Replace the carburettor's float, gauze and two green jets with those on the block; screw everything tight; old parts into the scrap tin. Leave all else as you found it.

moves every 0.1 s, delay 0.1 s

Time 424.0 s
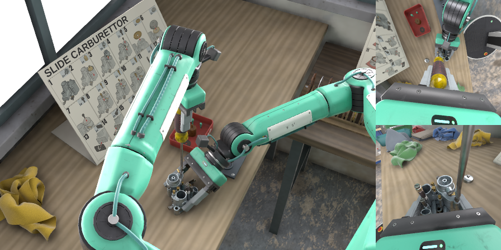C550 R492760409427547450444500583075e618724470 L497701423495600498538500407031e471666337

L501499499500551499500
L501499499500551499500e497507500
L501499499500550499500
L501499499500549499500
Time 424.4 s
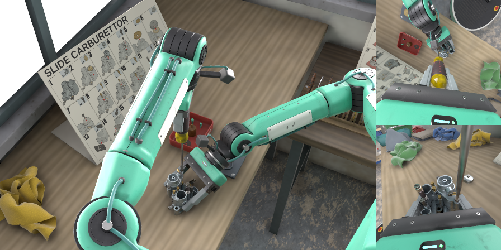C550 R492760409427547450444500583075e618724470 L497701423496600502463500407031e470669336

L501500499500550500500e497507499
L501499499500550500500
L501499499500550499500
L500499499500546499500e498507500
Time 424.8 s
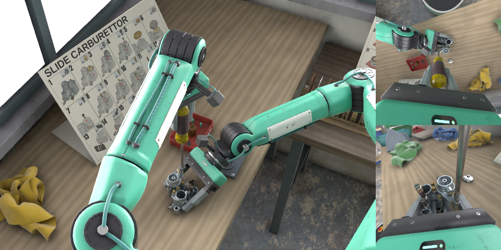C550 R492760409427547450444500583075e618724470 L497701423498600504410500457031e469672336

L500496499501525499500
L500493499501500499500
L501493499501475500500
L500497498500457500500e505482498
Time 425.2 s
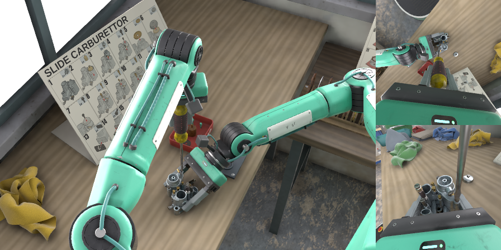C550 R492760409427547450444500583075e618724470 L497700423500600505402501479031e469672336

L500499498500449500500e506478497
L499498498500447500500
L500498498500448500500e505491502
L500499498500448500500
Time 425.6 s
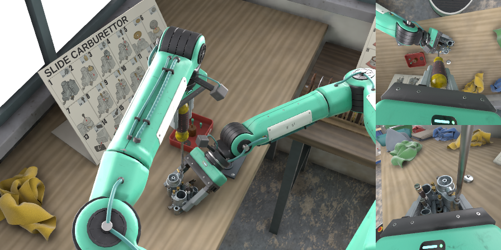C550 R492760409427547450444500583075e618724470 L497700423497600503444501417031e471664335

L500498498500448501500e506492503
L500499498500448500500
L501499498500447500500e506493502
L501500498500447500500
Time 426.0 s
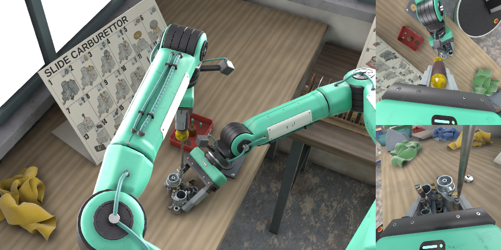C550 R492760409427547450444500583075e618724470 L497700423496600500519500402031e473661336

L501499498500448500500e506493502
L501500498500448500500
L500500498500447500500e504494501
L501500498500448500500
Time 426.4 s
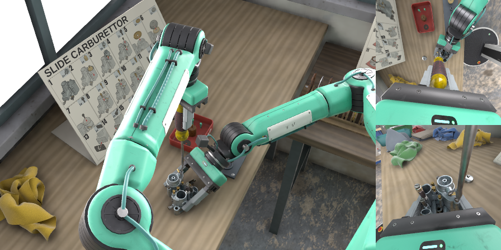C550 R492760409427547450444500583075e618724470 L498700423498600496583500444031e475658336

L501499498500448500500e503494499
L501500498500451500500
L500500498500469500500
hold
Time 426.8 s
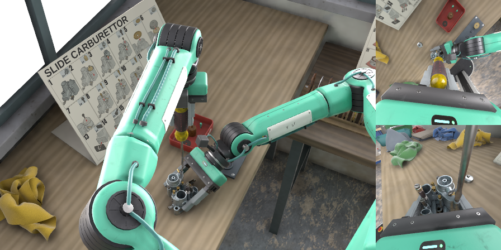C550 R492760409427547450444500583075e618724470 L498701423501600495599500514031e475656335

L499500498
L498499498501500500500
L498499497
L498500497
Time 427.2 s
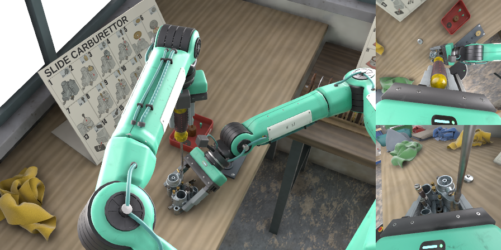C550 R492760409427547450444500583075e618724470 L497701423502600496598499517031e475656334

L500501498
L502501499
L502500499499500501500
hold
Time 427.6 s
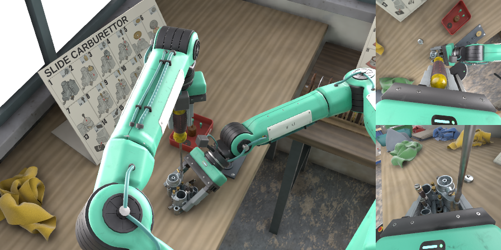C550 R492760409427547450444501583075e618724470 L497701422501600496598500517031e475656335

hold
hold
L500499499500522500500e501503503
L500499499500545500500
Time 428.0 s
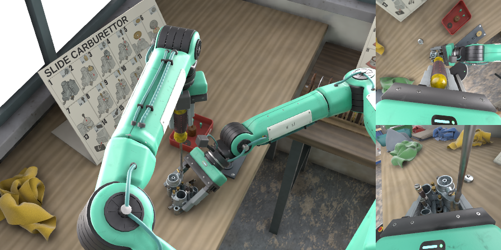C550 R492760409427547450444500583075e618724470 L497701423500600496600500505031e475656335

L500499499500553500500e499509505
L500499499500553500500
L500499499500553500500e497509502
L500499499500553499500
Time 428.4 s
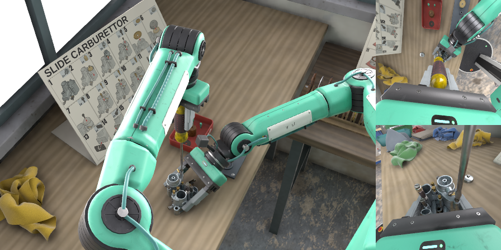C550 R492760409427547450444500583075e618724470 L497701423496600497573500432031e474659336

L500499499500554499500e496508501
L501500499500554500500
L501499499500554500500
L501499499500553499500e495509499
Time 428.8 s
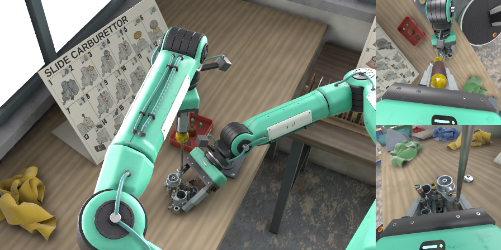C550 R492760409427547450444500583075e618724470 L497701423494600500501500400031e472663336

L500500499500554499500
L501499499500554500500
L501499499500554500500e496510500
L500499499500553499500
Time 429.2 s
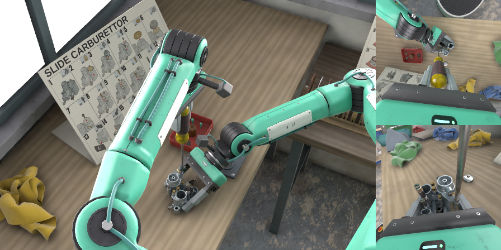C550 R492760409427547450444500583075e618724470 L497701423496600504428500430031e470667335

L501499498500553499500e496509500
L501499498500549500500
L501496498500528500500
L500493499500501499500
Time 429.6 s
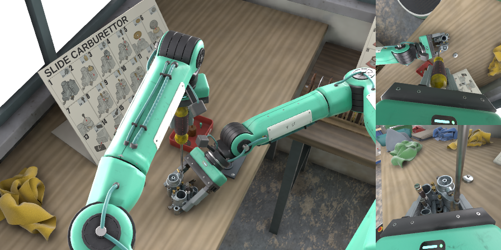C550 R492760409427547450444500583075e618724470 L497701423499600505401500487031e468669335

L500494499500474499500e504493501
L500497498500456500500e504491500
L500498498500449501500
L500498499500448500500e505492502
